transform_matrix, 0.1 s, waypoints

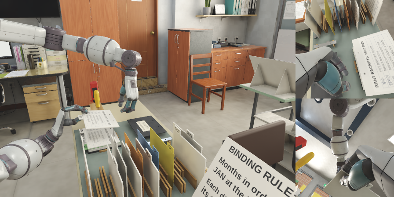R 447 410 914, 94 35 5, -7 6 100, 0, tips 22 48 153, 33 67 156, 10 66 155. L 638 441 932, -43 29 -86, -47 73 49, 18, tips 21 -39 153, 30 -77 154, 6 -77 155. Base. Camera 751 -590 1351, 2 94 -34, 100 -2 -2
right matrix: -0.346 -0.070 0.935 0.447 0.935 0.058 0.350 0.410 -0.079 0.996 0.046 0.914; gripper: 0.000; thumb: 0.022 0.048 0.153; index: 0.033 0.067 0.156; middle: 0.010 0.066 0.155
left matrix: -0.770 -0.474 -0.426 0.638 -0.613 0.733 0.293 0.441 0.174 0.487 -0.856 0.932; gripper: 0.018; thumb: 0.021 -0.039 0.153; index: 0.030 -0.077 0.154; middle: 0.006 -0.077 0.155
base: 0.000 0.000 0.000

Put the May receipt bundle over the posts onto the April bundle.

right matrix: -0.345 -0.061 0.937 0.446 0.936 0.058 0.348 0.410 -0.076 0.996 0.037 0.898; thumb: 0.024 0.074 0.143; index: 0.031 0.054 0.150; middle: 0.008 0.054 0.148
left matrix: -0.767 -0.479 -0.427 0.637 -0.618 0.731 0.290 0.440 0.173 0.486 -0.857 0.932; thumb: 0.021 -0.038 0.153; middle: 0.006 -0.078 0.154
base: -0.001 0.000 0.000
